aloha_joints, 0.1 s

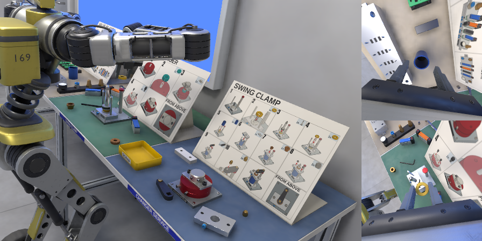R joints 101 46 -97 137 82 -56 32, 325 -34 203, 19 48 -85, 90 -44 -5, 32. L joints 85 70 -94 61 -87 82 -138, 449 559 104, 0 0 -100, 78 -62 0, 64. Torso joints 360. Base. Camera -436 -1015 567, 70 60 -40, 69 -72 12
[1.490, 1.220, -1.642, 1.064, -1.522, 1.427, -2.402, 0.58, 1.770, 0.800, -1.699, 2.394, 1.438, -0.980, 0.558, 0.29, 0.360, 0.000, 0.000, 0.000]

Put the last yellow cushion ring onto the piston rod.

[1.489, 1.220, -1.642, 1.063, -1.521, 1.426, -2.403, 0.58, 1.724, 0.697, -1.687, 2.358, 1.420, -0.926, 0.457, 0.00, 0.361, 0.000, 0.000, 0.000]
